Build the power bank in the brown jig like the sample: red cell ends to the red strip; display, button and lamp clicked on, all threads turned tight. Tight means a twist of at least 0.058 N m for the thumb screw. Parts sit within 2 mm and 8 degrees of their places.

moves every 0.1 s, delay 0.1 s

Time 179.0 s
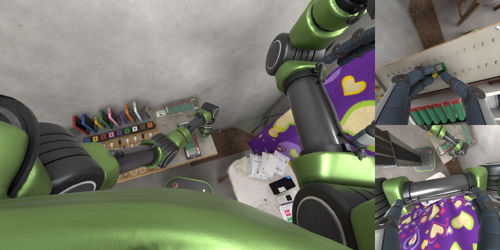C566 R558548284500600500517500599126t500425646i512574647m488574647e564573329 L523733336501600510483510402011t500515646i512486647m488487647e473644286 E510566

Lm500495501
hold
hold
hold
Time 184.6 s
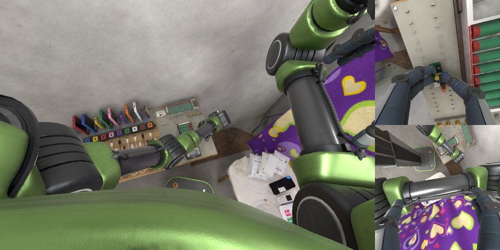C566 R558548283500600500517500599126t500425646i512574647m488574647e564573328 L523733336500600500400500503012t500515646i512486647m488486647e480642284 E510566

hold
hold
hold
hold
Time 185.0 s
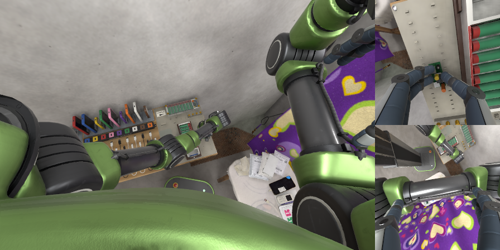C566 R558548283500600500517500599126t500425646i512574647m488574647e564573328 L522733336500600500400500503012t500515646i512486647m488486647e480642284 E510566

hold
hold
hold
hold
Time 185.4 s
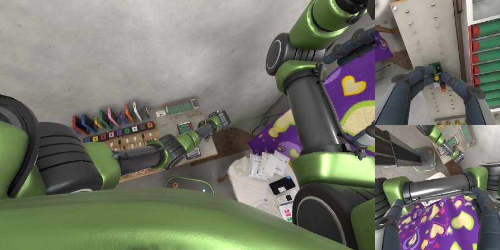C566 R558548283500600500517500599126t500425646i512574647m488574647e564573328 L523733336500600500400500503012t500515646i512486647m488486647e480642284 E510566

hold
hold
hold
hold
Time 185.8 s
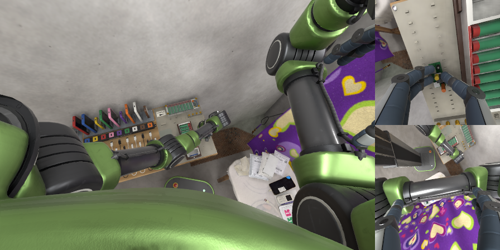C566 R558548283500600500517500599126t500425646i512574647m488574647e564573328 L523733336500600500400500503012t500515646i512486647m488486647e480642284 E510566

hold
hold
hold
hold
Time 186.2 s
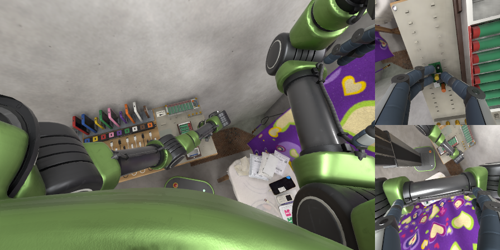C566 R558548283500600500517500599126t500425646i512574647m488574647e564573328 L523733336500600500400500503012t500515646i512486647m488486647e480642284 E510566

hold
hold
hold
hold
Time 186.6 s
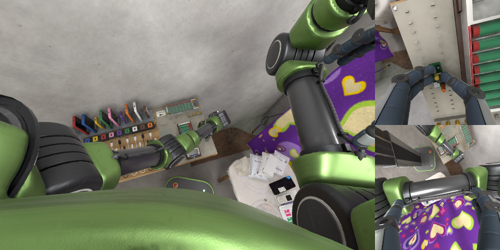C566 R558548283500600500517500599126t500425646i512574647m488574647e564573328 L523733336500600500400500503012t500515646i512486647m488486647e480642284 E510566

hold
hold
hold
hold
